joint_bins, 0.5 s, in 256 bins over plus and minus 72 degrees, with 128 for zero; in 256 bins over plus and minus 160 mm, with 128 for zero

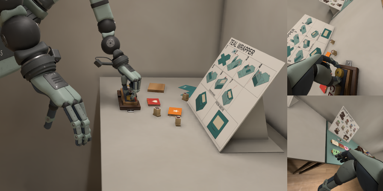R joints 149 65 40 115 69 10 -28, 483 -380 175, 0 0 -100, 94 -34 0, 81, tips 13 -10 103, 18 89 104, 3 90 105, -11 90 102. L joints 139 16 -11 125 -18 18 -39, 466 245 47, 0 0 -100, -95 30 0, 6, tips 4 -26 104, 22 -51 105, 5 -37 59, -8 -35 53. Torso joints 673. Base. Camera 738 -972 461, -17 93 -31, 98 19 4

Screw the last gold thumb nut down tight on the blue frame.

128 128 128 128 128 128 128 255 128 128 128 128 128 128 128 128 128 128 128 128 128 128 128 128 128 128 128 31 123 142 131 132 115 132 128 128 128 128 128 128 128 128 128 128
